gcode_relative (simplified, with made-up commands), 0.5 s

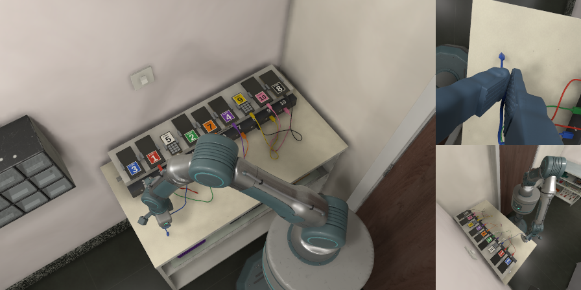R 409 377 964, 1 7 -100, 99 -13 0, 1. Base. Camera -120 429 2403, 42 -24 -88, -55 -84 -3

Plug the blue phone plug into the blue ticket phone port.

G91 G1 X6.3 Y0.4 Z-10.9 A-0.1 B-0.3 C3.4 S0.0
